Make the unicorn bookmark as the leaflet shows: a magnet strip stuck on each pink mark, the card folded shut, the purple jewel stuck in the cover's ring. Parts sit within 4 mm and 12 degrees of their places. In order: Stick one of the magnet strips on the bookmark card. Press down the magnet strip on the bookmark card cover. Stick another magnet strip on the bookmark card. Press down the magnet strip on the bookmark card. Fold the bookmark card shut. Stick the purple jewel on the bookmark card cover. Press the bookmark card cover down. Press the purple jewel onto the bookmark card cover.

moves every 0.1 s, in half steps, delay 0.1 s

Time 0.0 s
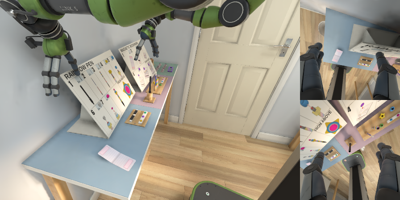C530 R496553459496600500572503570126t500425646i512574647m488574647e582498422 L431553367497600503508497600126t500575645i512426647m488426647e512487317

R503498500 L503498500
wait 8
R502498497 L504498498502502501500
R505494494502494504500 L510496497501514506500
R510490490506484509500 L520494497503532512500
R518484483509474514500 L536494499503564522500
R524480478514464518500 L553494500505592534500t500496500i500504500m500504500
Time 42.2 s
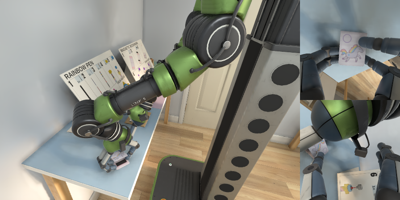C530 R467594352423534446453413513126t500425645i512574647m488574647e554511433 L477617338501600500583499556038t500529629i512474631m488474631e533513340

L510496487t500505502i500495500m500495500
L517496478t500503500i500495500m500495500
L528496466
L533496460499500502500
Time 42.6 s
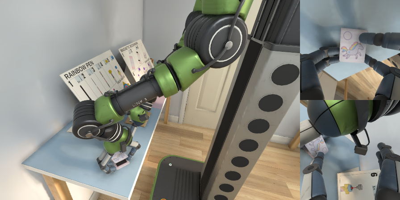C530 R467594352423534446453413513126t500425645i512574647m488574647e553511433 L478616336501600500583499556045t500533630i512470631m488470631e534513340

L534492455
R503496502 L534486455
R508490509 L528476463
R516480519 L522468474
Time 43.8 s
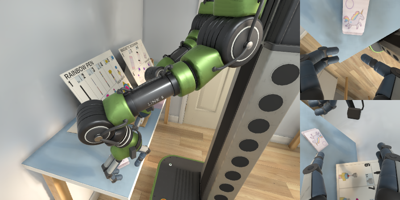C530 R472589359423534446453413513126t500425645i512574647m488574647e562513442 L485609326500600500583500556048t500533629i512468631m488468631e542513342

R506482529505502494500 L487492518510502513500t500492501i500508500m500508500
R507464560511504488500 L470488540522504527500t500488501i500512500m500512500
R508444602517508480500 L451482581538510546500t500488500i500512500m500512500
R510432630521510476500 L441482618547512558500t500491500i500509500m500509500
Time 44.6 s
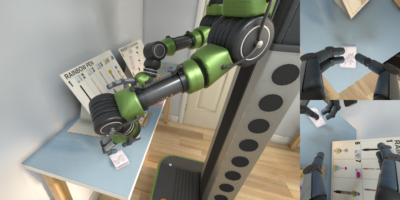C530 R474577385427554457439421504126t500425645i512574647m488574647e576513452 L474606350469591528585513551021t500519629i512481631m488481630e550513344

R515428666523514482500 L527498660484514491500t500499500i500501500m500501500
R514432664521514486500 L543498655476512479500t500498500i500502500m500502500
R514432664521516488500 L561500651468512469500t500499501i500502501m500502501
R514434664521516488500 L575502649463512462500t500499500i500501500m500501500
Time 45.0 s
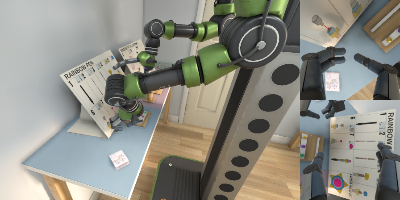C530 R477565412431566469431428499126t500425645i512574647m488574647e586511452 L476606376472593525589515544017t500517629i512483630m488483630e552512338

R514434661522516491500 L581502631465512461500t500499500i500502500m500502500
R514438651522516491500 L576500608469510464500t500498499
R512450617519514494500 L559500575478508473500t500501500i500500501m500500501
R509464577 L541500546486504482500t500500501i500501500m500500501
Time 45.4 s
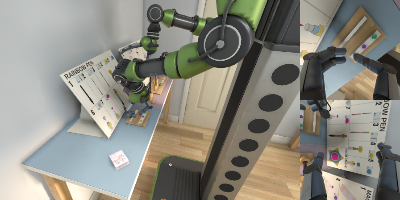C530 R479555439433572482427432497126t500425645i512574647m488574647e590511447 L489607397491599506593506536014t500516629i512485630m488485630e540513341

R505480539508506499500 L522502521
L511504506
L504504501m500500499
hold
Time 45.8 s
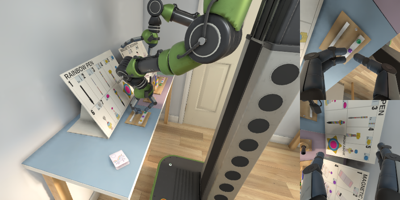C530 R481550449434574489426433497126t500425645i512574647m488574647e589511445 L494607403499600500594501534014t500516630i512485631m488485631e535513345

hold
hold
L502510501
L502522501501502498500
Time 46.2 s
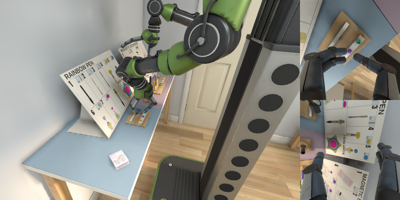C530 R480550449434574489426433497126t500425645i512574647m488574647e589511446 L494607403499600500594501534014t500516630i512485631m488485630e535513345

L502528501
L500528500
L500522500
L500518500
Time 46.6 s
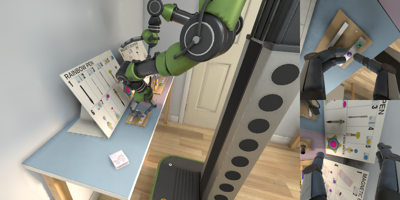C530 R480550449434574489426433497126t500425645i512574647m488574647e589511446 L494612403500600500594500533014t500516630i512485631m488485630e533513347

L501512498
hold
L501504498
hold
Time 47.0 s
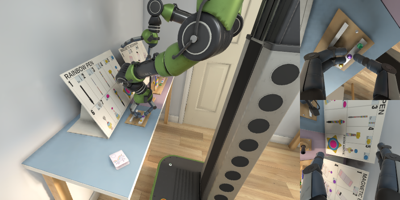C530 R481550449434574489426433497126t500425645i512574647m488574647e589511446 L494613404500600501594499533013t500515629i512485631m488485630e532513348

hold
Lt500497501i500504500m500504500
Lt500496501i500505500m500505500
Li500505500
Lt500496501i500505500m500505500
Lt500496501i500505500m500499500
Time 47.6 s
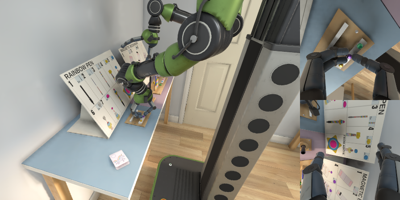C530 R481550449434574489426433497126t500425645i512574647m488574647e589511446 L494614404500600501594499533006t500512629i512489631m488488631e532513348

Lt500496501i500505500m500499500
Lt500501500i500500499m500501499
Lt500499499i500501499m500504499
Lt500498499i500501499m500505499
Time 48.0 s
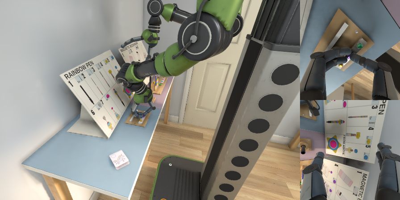C530 R481550449434574489426433497126t500425645i512574647m488574647e589511446 L494614404500600501594500533001t500508629i512494630m488488631e532513348

L501502498
Lt500497499
L501500498m500504498
L501498498m500505498
L501496498
L501490498
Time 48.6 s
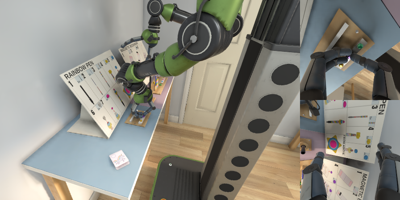C530 R480550449434574489426433497126t500425645i512574647m488574647e589511446 L494613404500600500594500533000t500509629i512495629m488489631e532513348

L501484498
L503476500
L503470500
L503466500
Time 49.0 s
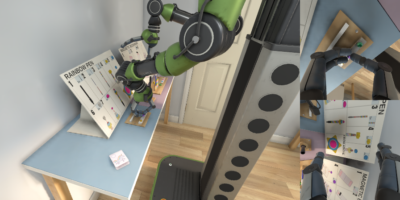C530 R480550449434574489426433497126t500425645i512574647m488574647e589511446 L494611404500600501594500533000t500509629i512495629m488489631e533513347

L501474498
hold
L501494498
hold
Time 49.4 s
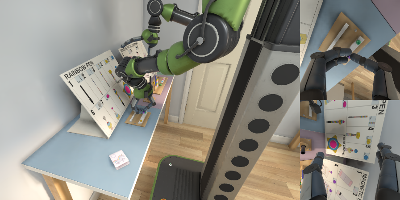C530 R480550449434574489426433497126t500425645i512574647m488574647e589511446 L494607404500600501594500533000t500509629i512495629m488489631e535513346

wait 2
L496498485506504515500
L490496467516512532500
L478496436527522560500
L465492406536532582500
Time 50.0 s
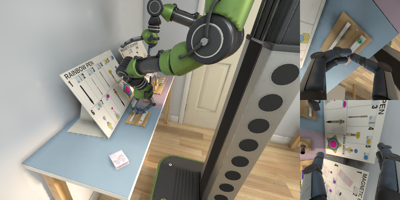C530 R480550449434574489426433497126t500425645i512574647m488574647e589511446 L492607401491599506595507530000t500509629i512495629m488489631e542513339

L456492376531540586500
L449494359518544576500
L442498348493546545500
L441504343472548511500
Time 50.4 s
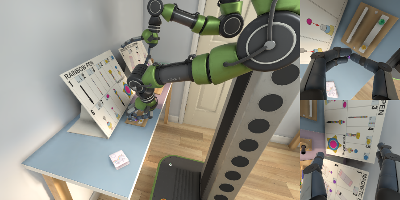C530 R481550449434574489426433497126t500425645i512574647m488574647e589511445 L485606385457586526590540517000t500509629i512495629m488489631e559510330

L440508344453548472500
L442512351443546442500
L449510371443538432500
L460504397451530435500
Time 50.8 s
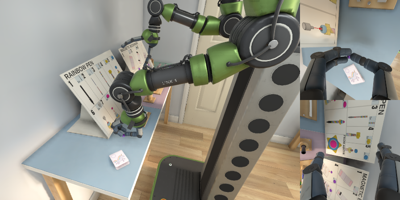C530 R481550449434574489426433497126t500425645i512574647m488574647e589511446 L476607361467592521592536484000t500509629i512495629m488489631e554512339

L475500431466520452500
L486498459480512470500
L496500482
L500502493
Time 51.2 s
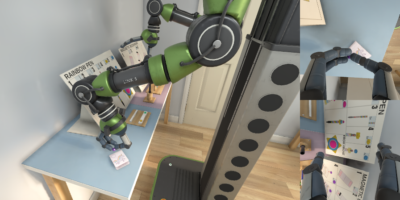C530 R480550449434574489425433497126t500425645i512574647m488574647e589511446 L471609347498600503594503466000t500509629i512495629m488489631e532513342

L501504498497500498500
L500502500
hold
hold
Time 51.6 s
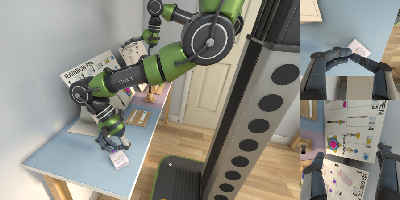C530 R481550449434574489426433497126t500425645i512574647m488574647e589511446 L471609346500600500594500466000t500509629i512495629m488489631e529513342

hold
hold
L500510500
L500522500
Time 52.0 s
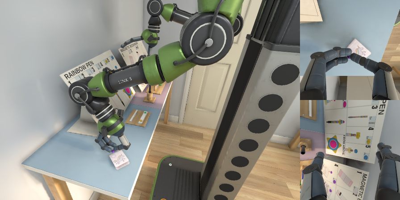C530 R480550449434574489426433497126t500425645i512574647m488574647e589511446 L470609346501600500594500466000t500509629i512495629m488489631e529513342

L498528499
L498528499
L500524500
L500518500500500503500
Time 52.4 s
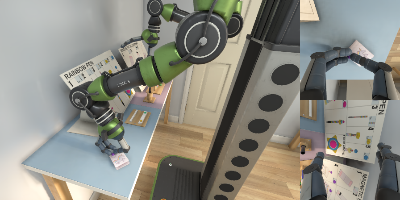C530 R480550449434574489426433497126t500425645i512574647m488574647e589511446 L470614346501600500594499466000t500509629i512495629m488489631e526512343

hold
L503506500
L503502500
hold
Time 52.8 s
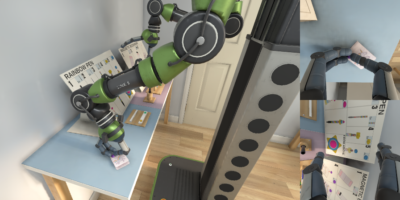C530 R480550449434574489426433497126t500425645i512574647m488574647e589511446 L470616346499600500594501466000t500509629i512495629m488489631e525512343

Li500501500m500506497
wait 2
Lt500498499m500503498
Lt500499500i500499500m500501500
Lt500502500i500498500m500498500
Lt500503500i500496500m500497500
Lt500505500i500495500m500495500
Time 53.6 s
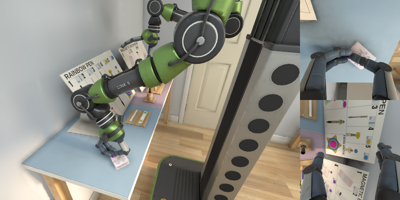C530 R480550449434574489426433497126t500425645i512574647m488574647e589511446 L470616346500600500594501466001t500509629i512495629m488488631e525512343

Lt500506501i500492501
Lt500506501i500493501m500498500
Lt500506501m500500499
Li500497500
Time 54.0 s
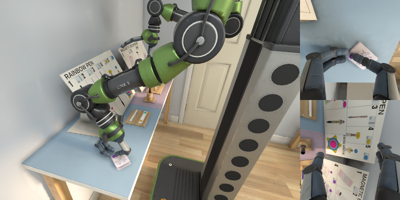C530 R480550449434574489426433497126t500425645i512574647m488574647e589511446 L470616346500600500594501466012t500515629i512487630m488484632e525512343

Lt500504500i500498500
L503494500t500503501
L503488500t500502501
L510484500t500499500
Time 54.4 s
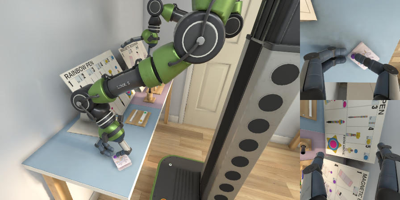C530 R480550449434574489426433497126t500425645i512574647m488574647e589511446 L470615346500600500594500466017t500519629i512485630m488485631e525512343

L523488502t500497500
L529498504
L525510504
L512512501
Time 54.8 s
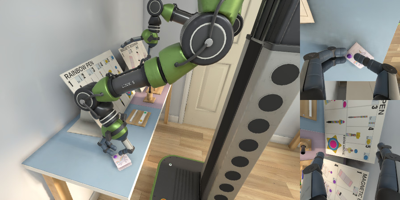C530 R480550449434574489426433497126t500425645i512574647m488574647e589511446 L473614346500600500594501466015t500517630i512485630m488485631e529513342

hold
hold
hold
hold
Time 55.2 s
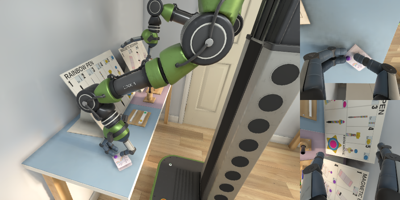C530 R480550449434574489426433497126t500425645i512574647m488574647e589511446 L474615346500600500594500466014t500516630i512485630m488485631e529513342

L503502500
hold
hold
L500502500
Lm500501500
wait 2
L502494501
L500482500t500505500i500496500m500496500
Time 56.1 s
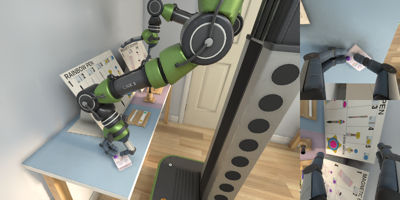C530 R480550449434574489426433497126t500425645i512574647m488574647e589511446 L474616346500600500594500466014t500516629i512485630m488485631e529513342

L496458499t500515500i500487500m500487500
L490436500501500506500t500504500i500496500m500496500
L484424501502500521500t500508500i500491500m500491500
L480424503503500540500t500512505i500487505m500486505
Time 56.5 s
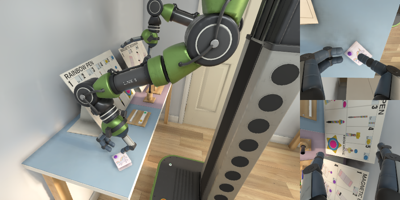C530 R480550449434574489426433497126t500425645i512574647m488574647e589511446 L472609346498600500594502466030t500525630i512478630m488478631e532513342

L482428501503500560500t500521516i500482515m500482515
L484434501504500571500t500526515i500478514m500478514
L487440500503500572500t500524510i500473510m500474510
L492448501503500565500t500527503i500471504m500471504
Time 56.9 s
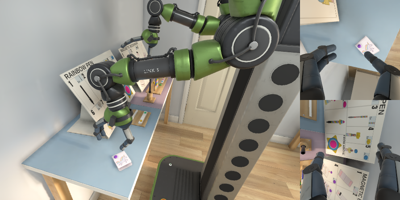C530 R480550449434574489426433497126t500425645i512574647m488574647e589511446 L468598347467594503589532466074t500548644i512456644m488456645e549513340

L494462501504500548500t500521501i500477502m500477502
L497476500503500530500
L498488499501500516500t500508499i500492499m500492499
hold
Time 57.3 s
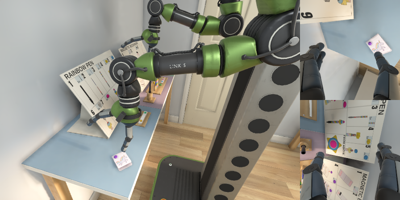C530 R481550449434574489426433497126t500425645i512574647m488574647e589511446 L467591347444583504577554467125t500572646i512430647m488430647e565510337

hold
Lt500501500i500499500
hold
hold
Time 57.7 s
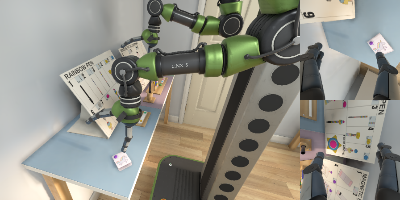C530 R480550449434574489426433497126t500425645i512574647m488574647e589511446 L467591347443582504576555467126t500575645i512426646m488426647e566509337

hold
hold
hold
hold
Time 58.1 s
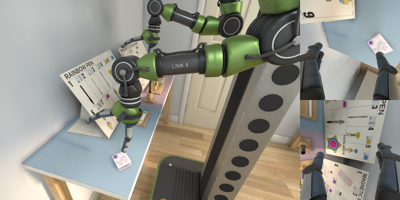C530 R480550449434574489426433497126t500425645i512574647m488574647e589511446 L467591347443582504576555467126t500575645i512426646m488426647e566509337

hold
hold
hold
hold
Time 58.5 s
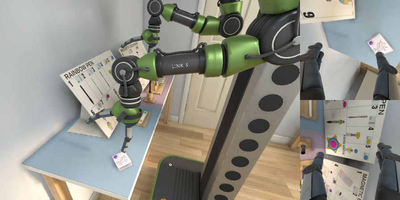C530 R480550449434574489426433497126t500425645i512574647m488574647e589511446 L467591347443582504576555467126t500575645i512426646m488426647e566509337

done
